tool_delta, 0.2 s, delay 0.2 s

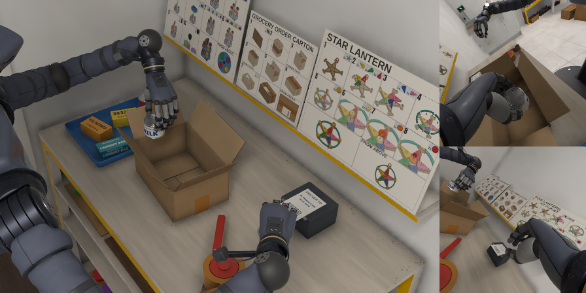R 117 932 896, 10 77 63, 12 -64 76, 11, tips 15 34 124, 21 60 126, 4 60 125, -13 60 122, -28 62 110. L -185 949 1312, -15 98 -9, -50 0 87, 50, tips 15 -15 124, 21 -81 125, 4 -80 125, -13 -74 121, -27 -77 109. Base. Camera 1993, 0 62 78, 100 0 0

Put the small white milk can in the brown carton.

R500500500500500500501t500500500m500500500r500500500l500500500 L481500605500500500485t502472494i499517497m500510498r500500500l500500500
